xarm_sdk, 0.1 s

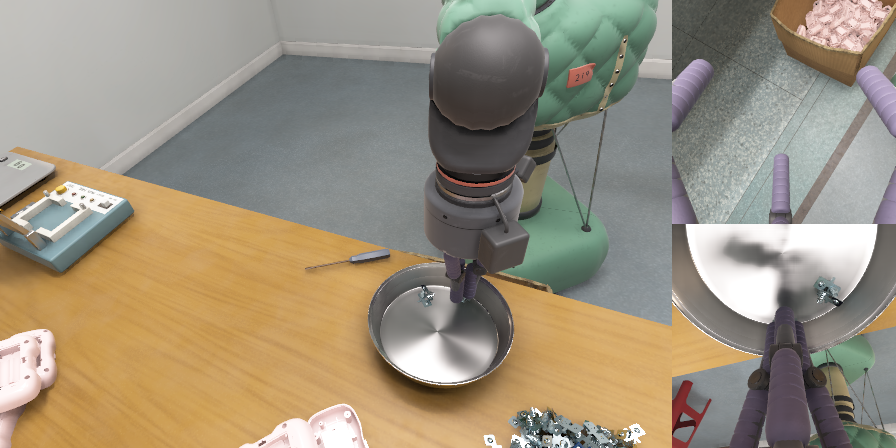R 627 -595 793, 1 -1 -100, -50 -86 0, 4. L 599 49 856, 6 -79 -62, -98 -17 13, 102. Camera 869 -761 1171, -72 12 -68, 29 95 -14
right.set_servo_cartesian([627.1, -594.8, 792.8, 179.9, -0.7, -30.2])
right.set_gripper_position(31)
left.set_servo_cartesian([599.4, 49.3, 855.6, 168.5, -51.0, -71.0])
left.set_gripper_position(850)

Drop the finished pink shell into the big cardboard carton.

right.set_servo_cartesian([626.6, -594.8, 789.4, 179.9, -0.7, -30.2])
right.set_gripper_position(37)
left.set_servo_cartesian([599.7, 49.4, 855.3, 168.6, -51.1, -71.1])
